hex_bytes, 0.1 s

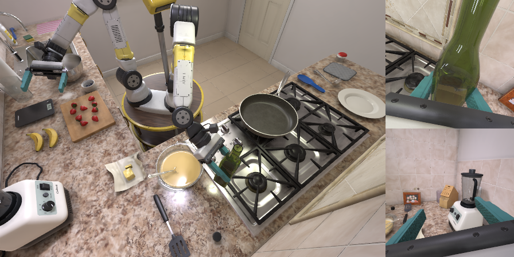R -617 450 550, 22 10 -97, -94 -26 -24, 110. L 127 591 248, 66 55 -51, -60 -1 -80, 58. Camera 1732, -1 80 60, 100 2 0

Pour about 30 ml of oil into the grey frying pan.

8008008008008008000008276D283688F78A76C905
